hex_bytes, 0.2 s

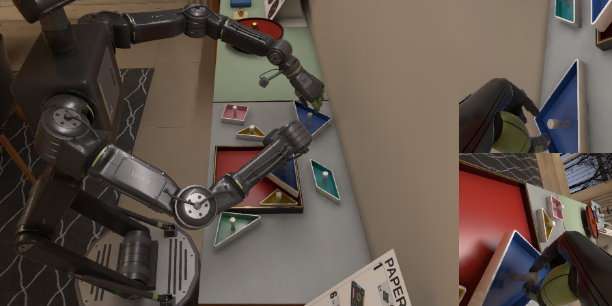R 125 830 811, 32 93 20, -58 3 81, 5, tips 15 32 124, 16 58 125, 7 45 63, -10 43 56, -22 42 51. L 247 836 1055, 28 93 24, -64 0 77, 17, tips 15 -24 125, 15 -69 125, 7 -43 74, -10 -41 66, -21 -39 60. Base. Camera 912, -2 70 71, 100 3 0

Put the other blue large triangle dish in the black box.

800800800800800800FFF7EF8027F78008008008008008008008008008008008008007FD802800800800D3B800800800800800800800800800800800800800800800800800800
